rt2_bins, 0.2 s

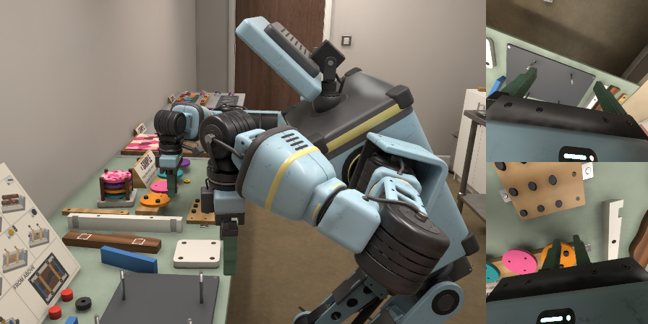R 526 -193 80, 0 0 -100, 14 99 0, 25. L 400 383 202, 0 0 -100, 0 100 0, 110. Base. Camera 448 1102 604, -10 -94 -32, -100 10 2

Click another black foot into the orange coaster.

0 96 141 129 128 128 128 198 128 128 128 128 128 128 0 128 128 128
